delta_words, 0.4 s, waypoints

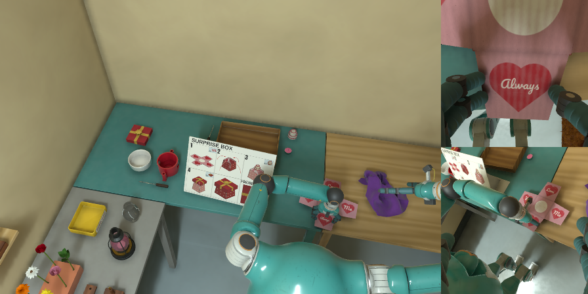R 612 1149 709, -47 73 50, 88 36 30, 126, tips 0 -75 146, 12 74 147, -12 74 147. L 467 1606 835, 2 100 8, 94 1 -35, 66, tips 0 45 145, 12 -39 147, -12 -36 147. Base. Camera 1647, -1 79 62, 100 1 0

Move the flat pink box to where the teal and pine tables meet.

L left 1 down 13 away 1 tipnear 4 tipleft 2 close 15t500491499i500508499m500508499
